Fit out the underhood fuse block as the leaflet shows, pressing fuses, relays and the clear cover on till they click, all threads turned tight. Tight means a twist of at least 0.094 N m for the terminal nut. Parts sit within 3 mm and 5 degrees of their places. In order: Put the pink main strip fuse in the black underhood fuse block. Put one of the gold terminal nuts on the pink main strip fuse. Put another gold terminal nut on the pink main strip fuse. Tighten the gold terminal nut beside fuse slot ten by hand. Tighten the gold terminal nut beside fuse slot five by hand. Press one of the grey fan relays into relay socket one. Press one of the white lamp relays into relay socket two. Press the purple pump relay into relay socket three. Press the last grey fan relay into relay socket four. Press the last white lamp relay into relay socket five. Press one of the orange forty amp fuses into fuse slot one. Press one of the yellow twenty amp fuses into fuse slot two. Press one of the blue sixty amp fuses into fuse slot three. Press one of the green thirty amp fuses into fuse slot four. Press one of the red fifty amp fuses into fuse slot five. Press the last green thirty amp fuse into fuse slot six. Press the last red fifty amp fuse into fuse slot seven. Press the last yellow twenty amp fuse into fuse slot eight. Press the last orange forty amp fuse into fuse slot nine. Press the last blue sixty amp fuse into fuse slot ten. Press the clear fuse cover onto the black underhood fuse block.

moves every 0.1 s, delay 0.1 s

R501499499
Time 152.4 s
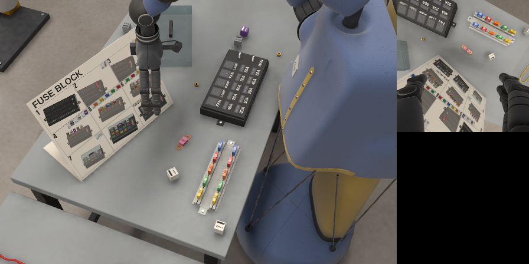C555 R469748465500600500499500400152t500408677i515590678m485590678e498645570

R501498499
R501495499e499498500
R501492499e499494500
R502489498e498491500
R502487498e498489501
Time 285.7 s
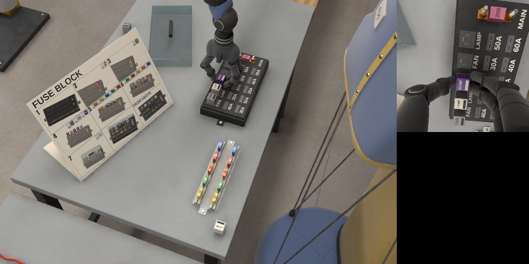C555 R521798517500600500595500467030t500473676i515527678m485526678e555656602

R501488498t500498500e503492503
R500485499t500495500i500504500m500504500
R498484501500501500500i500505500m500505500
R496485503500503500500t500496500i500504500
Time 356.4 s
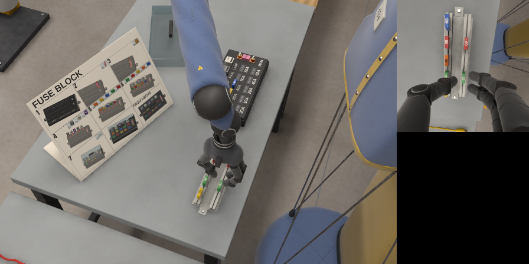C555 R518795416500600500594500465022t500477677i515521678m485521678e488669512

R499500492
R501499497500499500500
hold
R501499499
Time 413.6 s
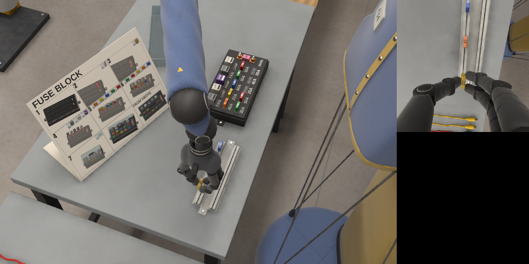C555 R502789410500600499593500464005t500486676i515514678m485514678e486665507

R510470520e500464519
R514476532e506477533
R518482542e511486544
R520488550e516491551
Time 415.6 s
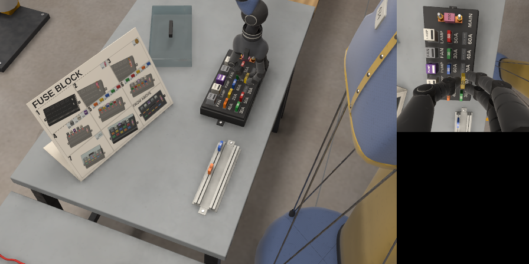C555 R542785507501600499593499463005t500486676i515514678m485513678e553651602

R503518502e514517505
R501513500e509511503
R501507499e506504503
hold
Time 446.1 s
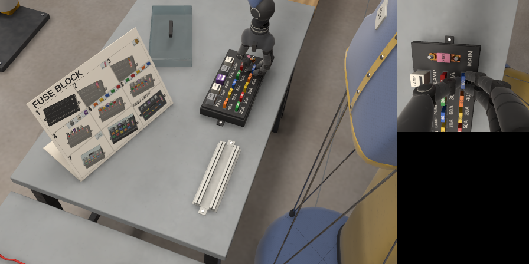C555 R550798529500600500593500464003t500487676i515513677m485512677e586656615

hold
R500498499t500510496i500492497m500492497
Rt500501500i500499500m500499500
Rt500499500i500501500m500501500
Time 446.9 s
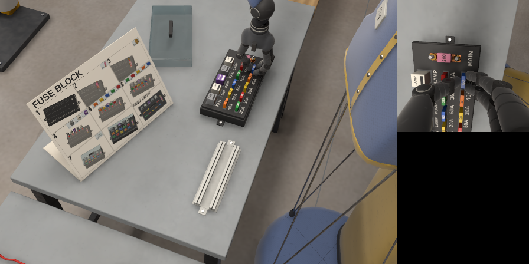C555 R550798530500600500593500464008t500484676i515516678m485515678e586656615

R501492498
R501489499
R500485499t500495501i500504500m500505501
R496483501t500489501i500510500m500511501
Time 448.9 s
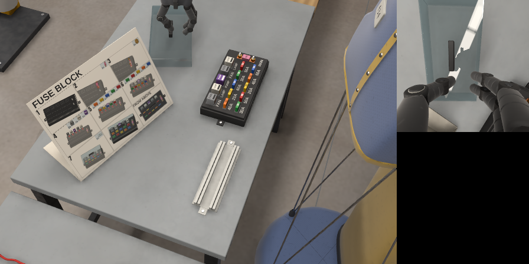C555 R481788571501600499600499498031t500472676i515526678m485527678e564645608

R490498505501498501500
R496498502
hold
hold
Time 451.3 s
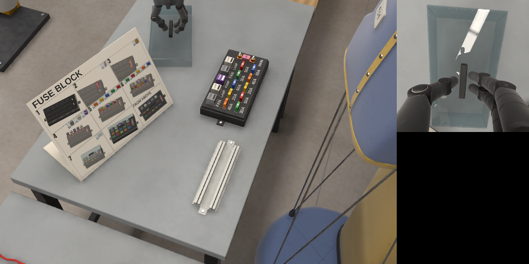C555 R475798583501600500600499501020t500479676i515520678m485523678e560650606

R500500499500500501500t500504500i500496500m500494499
Rt500504500i500496500m500494499
Rt500504500i500501500m500494500
Rt500504500m500495500
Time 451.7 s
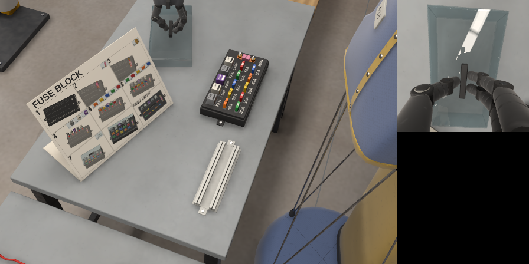C555 R474798583500600500600500501012t500483676i515517678m485518678e560650606

Rt500505500m500501500
Rt500504498i500495498m500496498
Rt500513494i500487496m500488495
Rt500521489i500480492m500480492
Rt500523488i500480492m500479492
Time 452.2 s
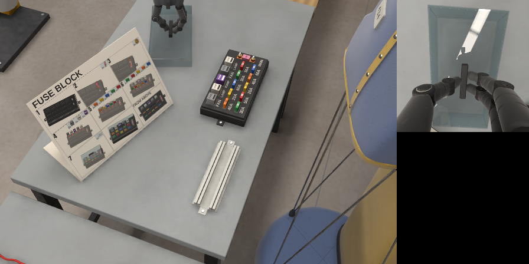C555 R474798583500600500600500501008t500486676i515517678m485517678e561650606

Rm500480492
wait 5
R501496499
R501492499
R501487498
R502483498
R501476499
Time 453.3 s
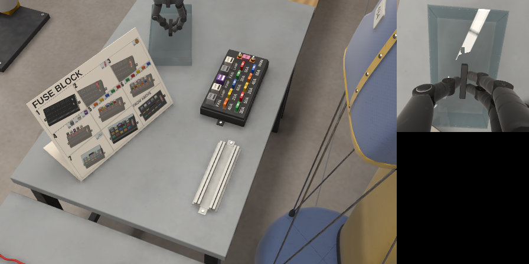C555 R474796583500600500600500501008t500486676i515516677m485516678e562649606

R501470499e502487502
R502467497
R503465496
R508465491500502499500
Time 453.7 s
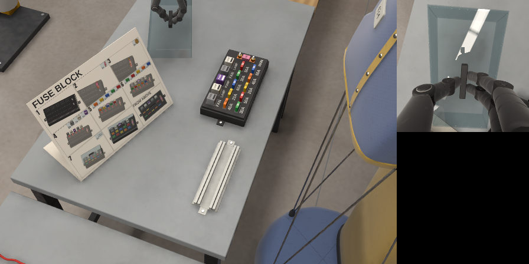C555 R475785583500600500600500501008t500486676i515516677m485516678e565644608

R514468484500503499500
R521473476500504500500
R529479469500505500500
R535485461500506499500
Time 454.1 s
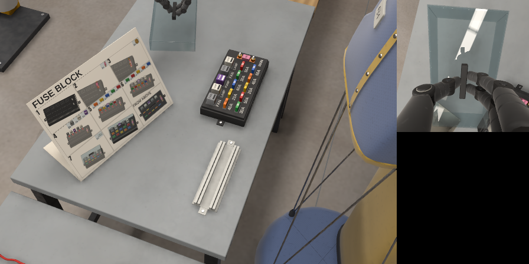C555 R481771576499600500600501497008t500486676i515516677m485516678e572640611

R539491455499507499500e513499504
R542496453499507499500e510499503
R543498452499507499500
R544499451499508499500
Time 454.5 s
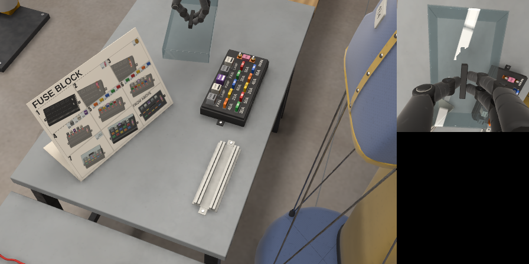C555 R497767558499600500599501486008t500486676i515516677m485516678e579639613

R544500452499508499500
R543500452499507499500
R542502453499507499500e492504497
R538507457499507499500e488504496
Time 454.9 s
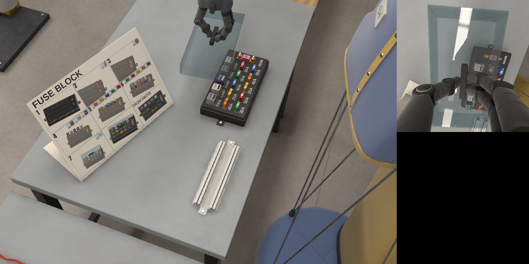C555 R517768537499600500597500475008t500486676i515516677m485516678e579642614

R533511463499506499500
R526518471499504499500
R520523478499503500500
R513523486500502500500
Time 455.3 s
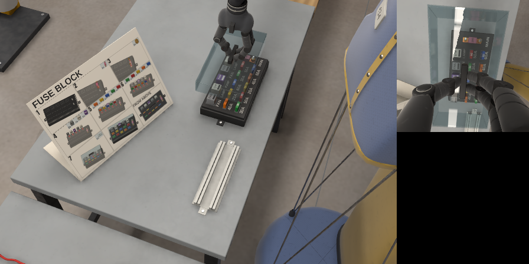C555 R531773521500600499594500466008t500486676i515516677m485516678e571645611

R507520493500501500500
R503516497
R502511498
R501504499
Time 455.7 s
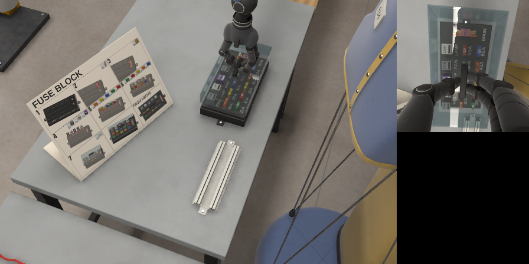C555 R535783518500600499593500464008t500486676i515516677m485516678e568651609

hold
R501498498
hold
hold
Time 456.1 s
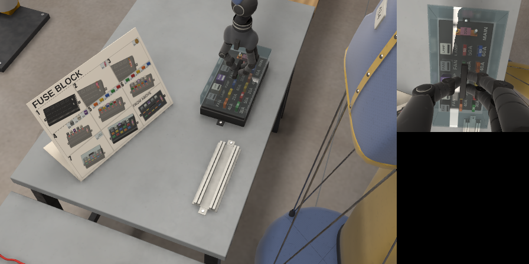C555 R535785517500600499593500464008t500486676i515516677m485516678e568652609

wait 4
R500500499500500499500e501497501
R500502499
R500503498
R501504499
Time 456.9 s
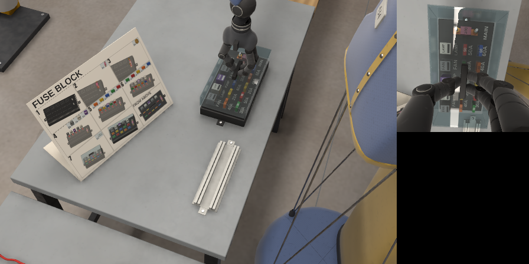C555 R534786517501600499593499464008t500486676i515516677m485516678e566651608

R501505499
R501505499
hold
R501499498499500500500
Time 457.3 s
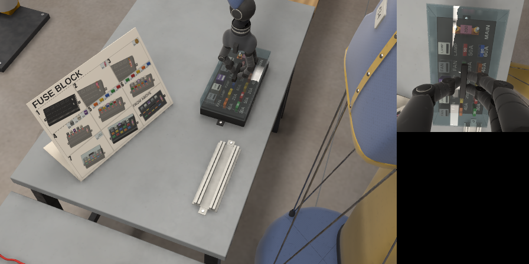C555 R534789518501600499593499464008t500486676i515516677m485516678e566653608

R501498498
hold
R501499498
R501503498
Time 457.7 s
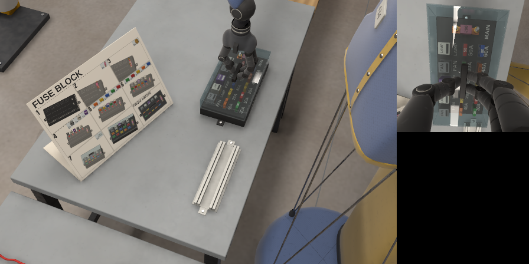C555 R534789518501600498593499464008t500486676i515516677m485516678e566653608

R501508498
R501510498
R501512498
R501512498
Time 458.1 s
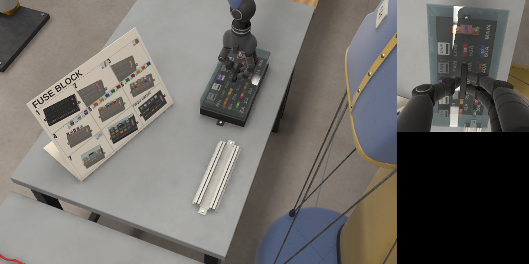C555 R534789518500600499593499464008t500486675i515516677m485516677e566654608

hold
hold
R501504498
R501497498
R501496497
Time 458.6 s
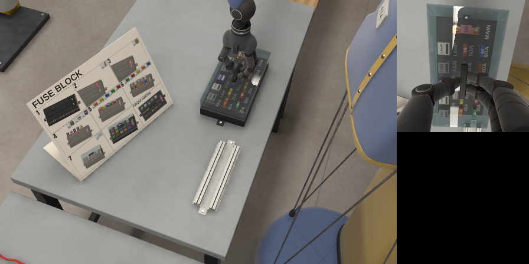C555 R534789518501600499593499464008t500486675i515516677m485516677e566654608

R501496497
hold
hold
R500497497t500512495i500490497m500490497
R500498497t500501500i500501500m500501500
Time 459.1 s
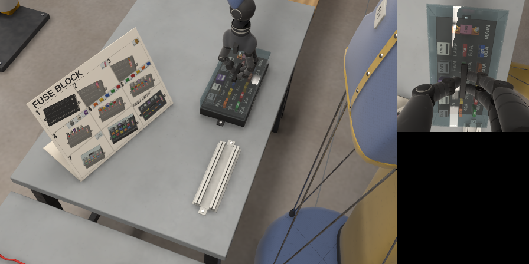C555 R534789518501600498593498464008t500485675i515516677m485516678e566654608

Rt500499500i500502500m500502500
Rt500498500i500503500m500503500
Rt500497499i500503499m500503499
R501498499t500501499i500499499m500499499
R501494499t500492500i500507500m500507500
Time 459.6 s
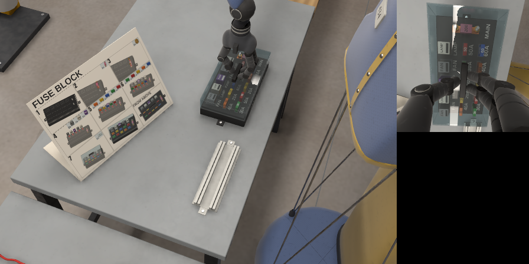C555 R534789517501600498593499464014t500483676i515519678m485519678e566654608

R501490499t500483501i500516501m500515501e504493502
R501483499t500482501m500515501
R501477499m500511500
R501471499
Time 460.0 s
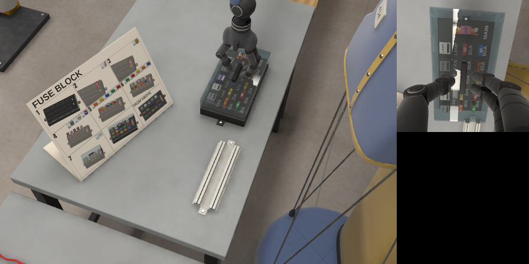C555 R534785517501600498593499464040t500469676i515531678m485531678e567651609

R500467499t500498500
R501466499
R501467499
R500469498e506483503
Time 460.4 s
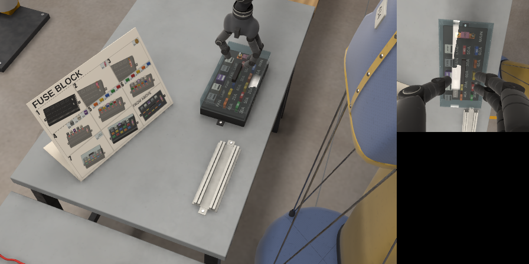C555 R534771518500600498593499464049t500464676i515535678m485536678e571645611

R501475499
R501482499
R501488498
hold
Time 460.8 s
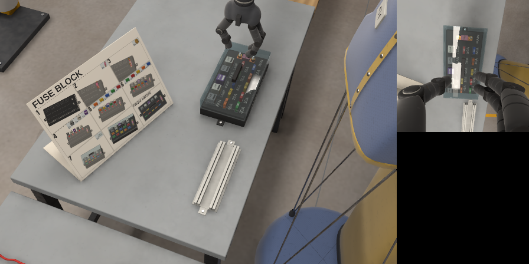C555 R534760517500600498593499464049t500463676i515535678m485536678e573640611

hold
R501499499
hold
hold
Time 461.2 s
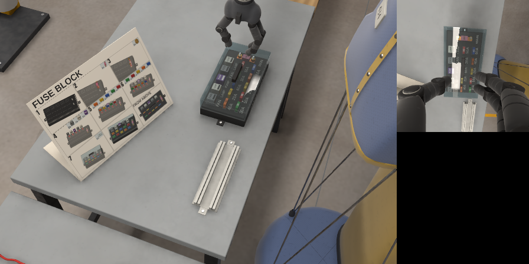C555 R534759518501600498593499464049t500463676i515535678m485536678e573639611

hold
hold
hold
hold
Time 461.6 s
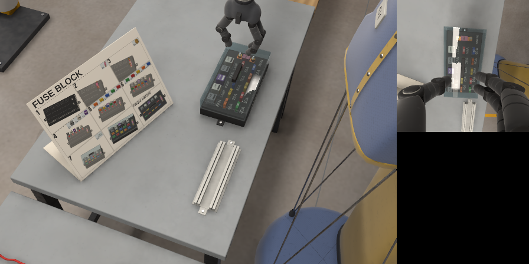C555 R534759518501600498593499464049t500463676i515535678m485536678e573639611

hold
hold
hold
hold
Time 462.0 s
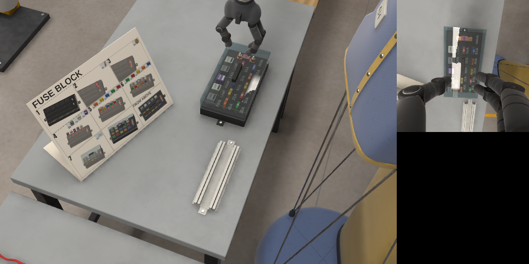C555 R534759518501600498593499464049t500463676i515535678m485536678e573639611

done
